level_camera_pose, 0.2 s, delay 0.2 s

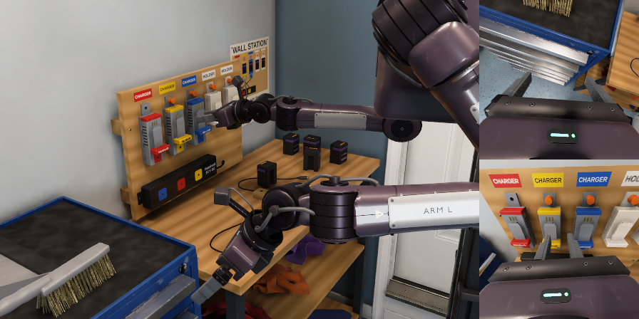R -116 413 1370, -83 25 50, 51 -6 86, 32. L -59 501 701, -60 76 23, 34 -1 94, 110. Base. Camera 719, -1 37 93, 100 3 0
R471603592417525550551494586032 L485625425440576523534499594110 B500500500

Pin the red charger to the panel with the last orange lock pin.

R487615592423551540540489591032
